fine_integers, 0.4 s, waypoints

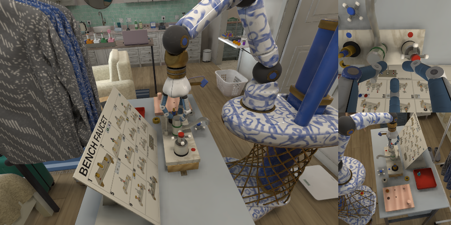R 452 233 194, -1 -1 -100, 37 93 -1, 31, tips 0 -24 146, 21 12 147, -20 12 146. Base. Camera 446 729 536, 6 -83 -56, -100 -4 -4
45152,23297,19411,-5913,-30807,154,3133,0,-2377,14643,2066,1212,14667,-2014,1166,14612,0,0,0

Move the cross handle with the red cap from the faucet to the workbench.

44450,28077,18508,-5911,-30811,68,3146,0,-2366,14642,2098,1215,14680,-1966,1171,14564,16,-8,2
